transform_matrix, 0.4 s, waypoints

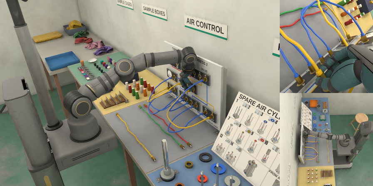R 633 -24 183, 24 -31 -92, -10 93 -34, 9, tips 13 30 104, 18 52 105, 4 51 105. Base. Camera -86 -1079 881, 34 81 -48, 89 -44 -12
matrix: -0.966 -0.098 0.239 0.633 -0.172 0.935 -0.311 -0.024 -0.193 -0.342 -0.920 0.183; gripper: 0.009; thumb: 0.013 0.030 0.104; index: 0.018 0.052 0.105; middle: 0.004 0.051 0.105
base: 0.000 0.000 0.000

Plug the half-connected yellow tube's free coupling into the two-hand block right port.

matrix: -0.966 -0.077 0.245 0.634 -0.155 0.936 -0.315 -0.024 -0.205 -0.342 -0.917 0.185; gripper: 0.000; thumb: 0.015 0.052 0.095; index: 0.017 0.037 0.099; middle: 0.004 0.043 0.101
